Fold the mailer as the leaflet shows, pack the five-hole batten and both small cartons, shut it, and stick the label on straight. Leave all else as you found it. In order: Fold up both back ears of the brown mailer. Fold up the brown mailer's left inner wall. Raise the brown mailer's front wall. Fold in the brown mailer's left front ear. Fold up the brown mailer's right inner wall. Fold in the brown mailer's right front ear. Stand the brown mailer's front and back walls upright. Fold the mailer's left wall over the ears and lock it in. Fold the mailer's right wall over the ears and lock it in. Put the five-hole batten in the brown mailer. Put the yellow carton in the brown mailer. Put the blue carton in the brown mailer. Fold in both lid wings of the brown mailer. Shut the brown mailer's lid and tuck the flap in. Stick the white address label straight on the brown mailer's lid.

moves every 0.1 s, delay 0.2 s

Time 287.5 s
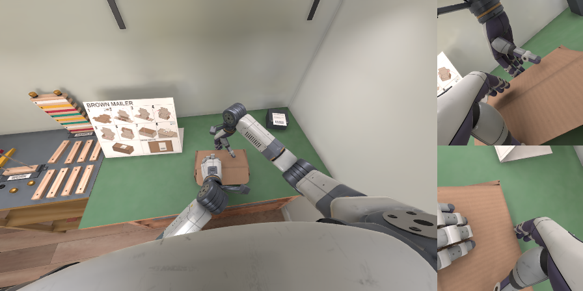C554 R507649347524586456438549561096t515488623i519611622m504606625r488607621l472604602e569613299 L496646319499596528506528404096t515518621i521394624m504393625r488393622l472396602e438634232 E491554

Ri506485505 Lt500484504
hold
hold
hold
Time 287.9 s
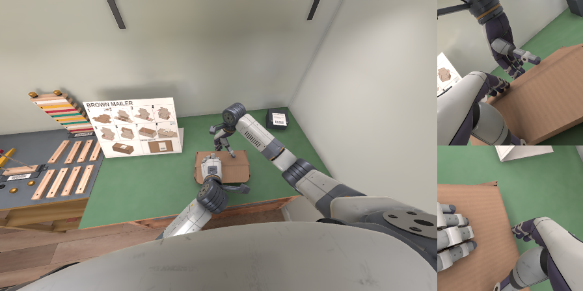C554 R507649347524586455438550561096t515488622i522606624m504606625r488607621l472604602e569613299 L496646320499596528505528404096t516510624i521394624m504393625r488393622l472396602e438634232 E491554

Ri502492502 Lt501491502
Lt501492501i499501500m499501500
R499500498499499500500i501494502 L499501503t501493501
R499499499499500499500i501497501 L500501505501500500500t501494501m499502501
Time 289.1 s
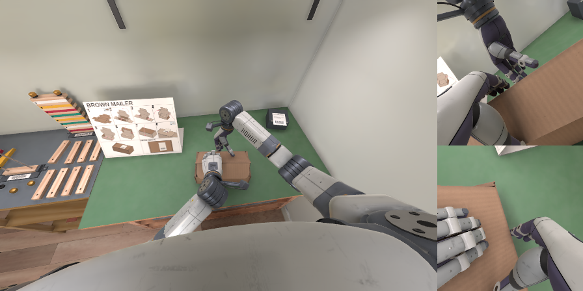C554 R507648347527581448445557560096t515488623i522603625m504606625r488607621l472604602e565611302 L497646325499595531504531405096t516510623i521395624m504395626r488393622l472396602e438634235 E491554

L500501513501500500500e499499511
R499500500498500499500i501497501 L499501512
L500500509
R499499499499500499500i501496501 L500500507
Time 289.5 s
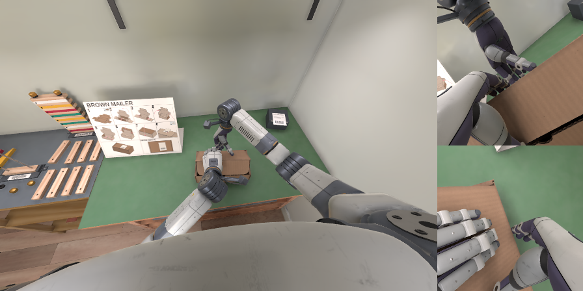C554 R507648347529578445448561560096t515488623i521607624m504606625r488607621l472604602e563610304 L497647330499595532503532405096t516510623i521395624m504394626r488393622l472396602e438634239 E491554

R499500499
R499500499i501495502 Lm500499500
hold
hold
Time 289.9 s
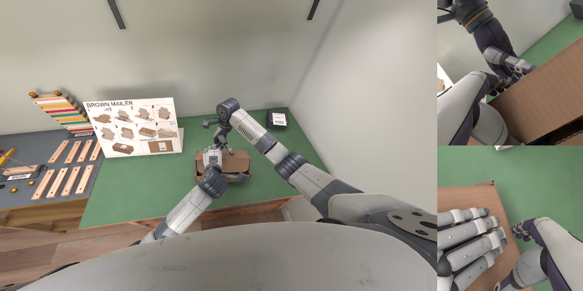C554 R507647347530577444449562559096t515488622i521607623m504606625r488607621l472604602e562610304 L497647333499595532503532405096t515510622i521395624m504394626r488393622l472396602e438634241 E491554

Ri501495502
Ri501495502
hold
Ri501495502
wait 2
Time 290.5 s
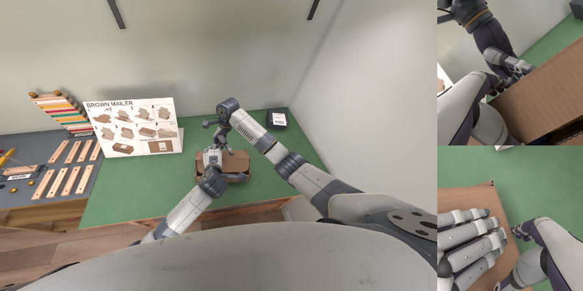C554 R507647347530577444449562559096t515488622i521606624m504606625r488607621l472604602e562610304 L497647333499595532503532405096t515510622i521395624m504394626r488393622l472396602e438634241 E491554

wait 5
Ri501495502
hold
L499500502
R501500499500501500500 L499500503
R501500500500502500500 L499500506499500500500
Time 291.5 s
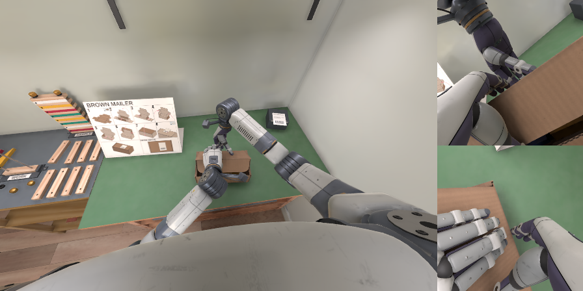C554 R507647347530577444449562559096t515488622i521604625m504606625r488607621l472604602e562610304 L497647333499595532503532405096t516510622i521395624m504394626r488393622l472396602e438634241 E491554

R502500501501503501500i501497501 L500500508498500500500
R502500501501503501500i502498501 L500500510
R502501500501503501500 L500500510498500500500
R502501499503500502500 L500500508
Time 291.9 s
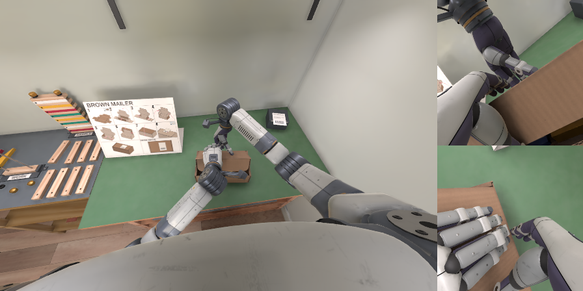C554 R507647348528578444451562562096t515487622i521604625m504606625r488607621l472604602e563610304 L497647335499595531503531405096t515510622i521395624m504394626r488393622l472396602e439633242 E491554

R502502499505498504500i501499501 L500499506
R504504498506495507500
R505505497507493509500t500502501i501500500 L500498500
R506506497507493508500t499505502 L500498498501500500500t499497501
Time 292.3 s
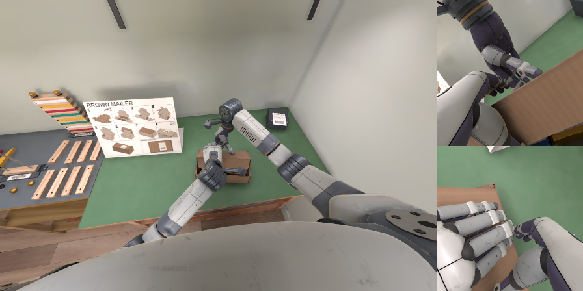C554 R508647348525581447449558564096t515485622i521603625m504606625r488607621l472604602e565611303 L497647337499596529503529404096t516511622i521395624m504393626r488393622l472396602e440633245 E491554

R504506497505495506500t498506502i501502499 L500498497
R503505498503497504500t498506502i501503499 L500498499501500500500
Rt497505501i501504499
Rt496504501 L500499501t498495501
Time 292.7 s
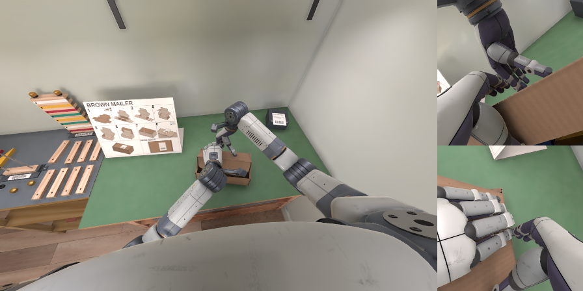C554 R509648348522586455440549564096t517482620i521602625m504606625r488607621l472604602e570613300 L497647336499595530502530405096t516513622i521395624m504393626r488393622l472396602e439633244 E491554

Rt495502500i502503499
hold
Rt496501501 L500498501
hold
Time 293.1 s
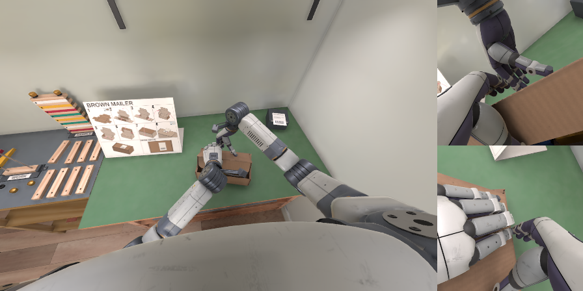C554 R509649348522587455440548564096t515482619i521607624m504606625r488607621l472604602e570613299 L497647336499595531503531405096t515511623i521395624m504393626r488393622l472396602e439633244 E491554

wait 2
Rt499503501
Ri501499500
hold
Rt500503501
Ri501499501
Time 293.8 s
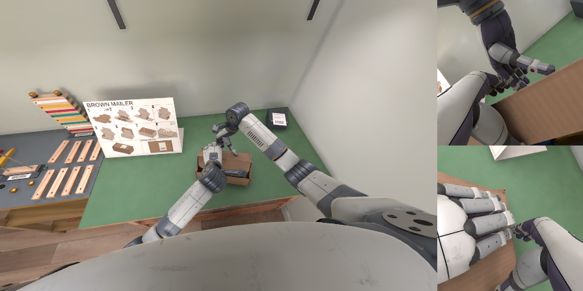C554 R509649348522587455440548564096t513481619i521607624m504606625r488607621l472604602e570613299 L497647336499595531503531405096t515511623i521395624m504393626r488393622l472396602e439633244 E491554

hold
Rt500503501i501498501
Rt501502501
hold
Ri501498501
hold
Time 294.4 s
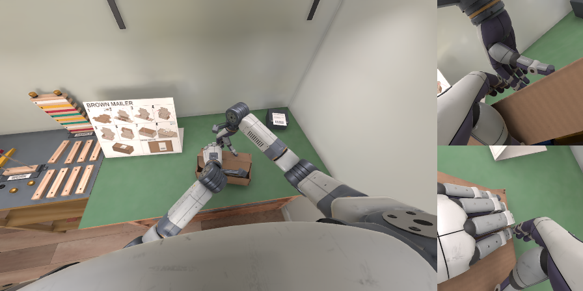C554 R509649348522587455439548564096t514482619i521607624m504606625r488607621l472604602e571613299 L497647336499595531503531405096t515511622i521395624m504393626r488393622l472396602e439633244 E491554

hold
Ri501498501 Lt500497500
hold
Lt500497501
Lt500497501
hold
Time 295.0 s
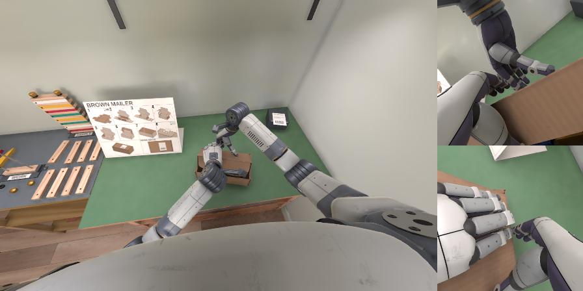C554 R509649348521587455439548564096t514481619i521606624m504606625r488607621l472604602e571613299 L497647336499595531503531405096t515510622i521395624m504393626r488393622l472396602e439633244 E491554

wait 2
Lt501496501
hold
Rt501502502i501498501
hold
Rt501502501
hold
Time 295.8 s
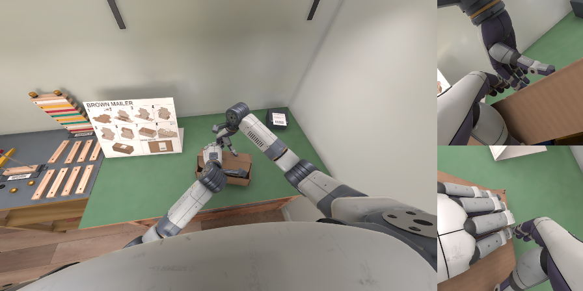C554 R509649348521587455439548564096t514481619i521606624m504606625r488607621l472604602e571613299 L497647336499595531502531405096t515511622i521395624m504393626r488393622l472396602e439633244 E491554

Rt501504501
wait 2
Rt500502502
Ri502499500
hold
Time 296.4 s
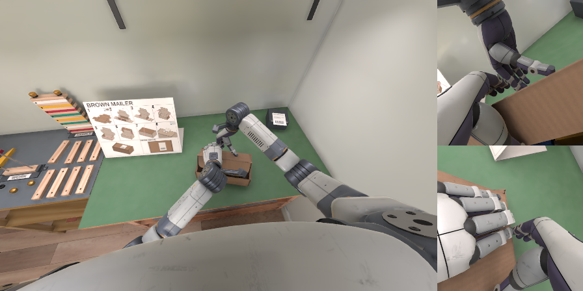C554 R509649348521587456439547564096t515481619i521605624m504606625r488607621l472604602e571613299 L497647336499595531502531405096t515511622i521395624m504393626r488393622l472396602e439633244 E491554

Rt500504501
Ri501501500
hold
Rt500503502i501502500 Lt500497501
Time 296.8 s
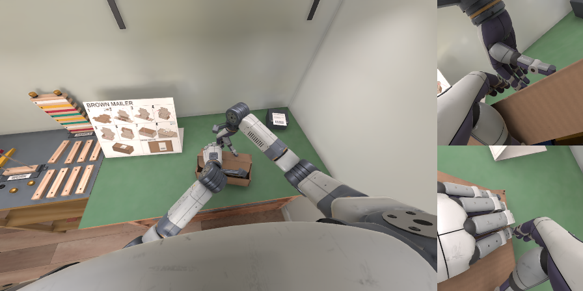C554 R509649348521587456439547564096t515480619i521604625m504606625r488607621l472604602e571613298 L497647336499595531502531405096t516511622i521395624m504393626r488393622l472396602e439633244 E491554

hold
Ri501501500 Lt499497501
hold
Rt500504501
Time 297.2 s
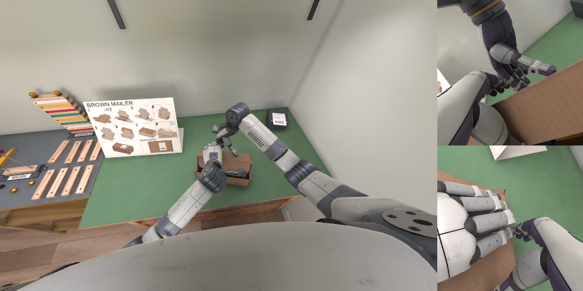C554 R509649348522587455439548564096t514480619i521606624m504606625r488607621l472604602e571613298 L497647336499595531502531405096t515512622i521395624m504393626r488393622l472396602e439633244 E491554

R500502499501500501500
hold
Rt500502502
Ri501499500
hold
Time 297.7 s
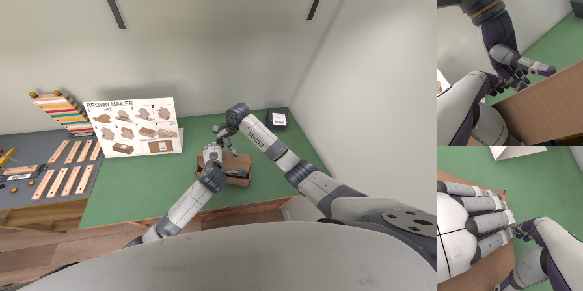C554 R509649348521587456439547564096t514481619i521607624m504606625r488607621l472604602e571614298 L497647336499595531502531405096t515511623i521395624m504393626r488393622l472396602e439633244 E491554

Rt501503501
Rt501504501
hold
R500502499i501499500 Lt500497500
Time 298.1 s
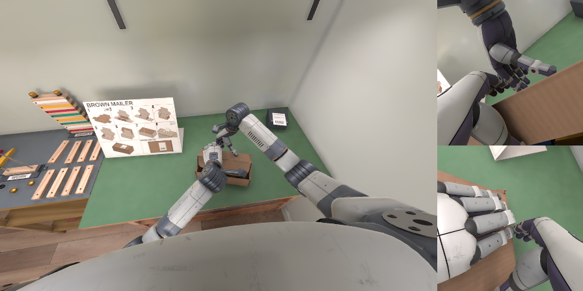C554 R509649348521587456439548564096t514480619i521606624m504606625r488607621l472604602e571613298 L497647336499595531502531405096t515511623i521395624m504393626r488393622l472396602e439633244 E491554

Ri501497501
Rt500503502i500496501 Lt501498500
Rt500503502i500494502 Lt501498501
Ri500493502 Lt501497501
Ri501492502
Ri501491503 Lt500496501
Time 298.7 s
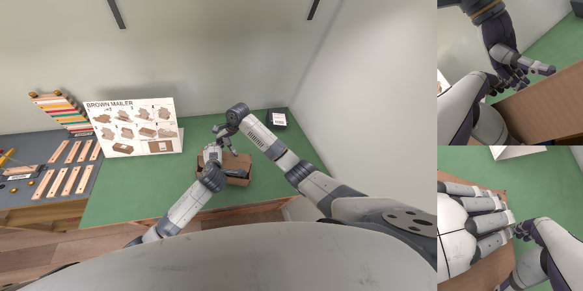C554 R509649348521587456439547564096t514480619i521605624m504606625r488607621l472604602e571614298 L497647336499595531502531405096t515511622i521395624m504393626r488393622l472396602e439633244 E491554

Ri501491503
Ri501490502
hold
R501501501499497500500t501502501i501494501
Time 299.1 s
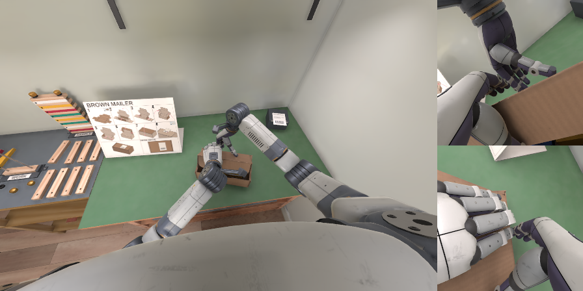C554 R509649348521587456439547564096t514481619i520600626m504606625r488607621l472604602e571614298 L497647336499595531502531405096t516511622i521395624m504393626r488393622l472396602e439633244 E491554

R502500502498494501500
R502499504496490501500t501503502i501495501 L500500500
R503500506495488501500t500504503i501496501 L500500499
R501500506496487500500 L501499497
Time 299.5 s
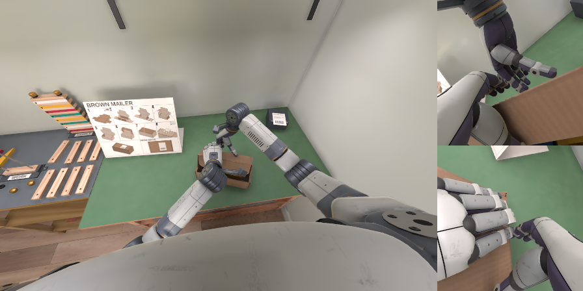C554 R510649348522587456437548562096t515483620i521597626m504606625r488607621l472604602e571613299 L497647336499595531502531405096t516511623i521395624m504393626r488393622l472396602e439633244 E491554

R498499504497489500500t500502501 L501498495
R495499501499491500500 L501497492
R494499501499493500500i501499500 L501496491499500500500
R494500500500493500500 L502496491
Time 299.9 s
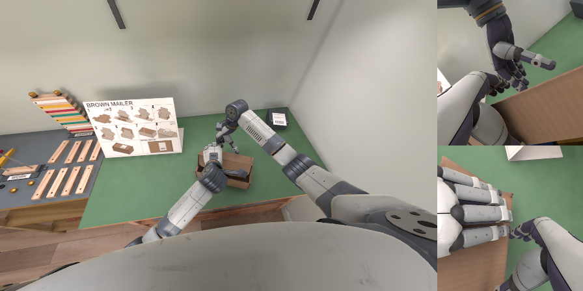C554 R510649350529584455428550548096t515487623i521595627m504606625r488607621l472604602e568610303 L497646335499595531502531405096t515510623i521395624m504393626r488393622l472396602e439633243 E491554

R494500501500493500500i501501500 L502497492
R494500501500494501500i501500500 L502497491499501500500
R495500501500495501500i501501500 L502496491
R496500500500496500500i501501500 L502493490
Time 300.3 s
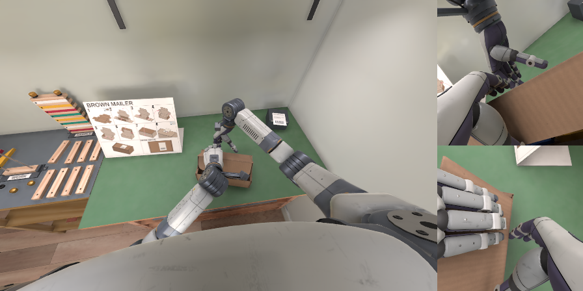C554 R508649351534584458424551541096t515488623i521595627m504606625r488607621l472604602e566609305 L498645332499595530502530405096t515510623i521395624m504393626r488393622l472396602e440634241 E491554

R497500500500497500500i501502500 L501491489498500500500t501498500e500500499
R500500500500499500500 L501488488497500500500
R502500501i501501499 L501486488497500500500t502499500
R507500501500501500500i501502499 L502484487496500500500t502498501
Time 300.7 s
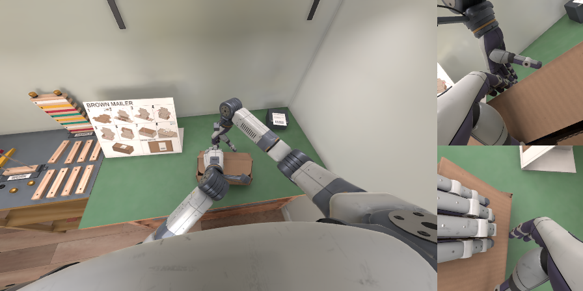C554 R507649351536584460422551536096t515488623i521596627m504606625r488607621l472604602e564608306 L499642328499596529501529404096t515509623i521395624m504393626r488393622l472396602e440634240 E491554

R511500501500502500500i500502499 L502483487495500500500
R512500501i499507499 L502486489496500500500t500502500
R509500501i499507499 L502489492497500500500t499505500
Ri500505499 L501494495
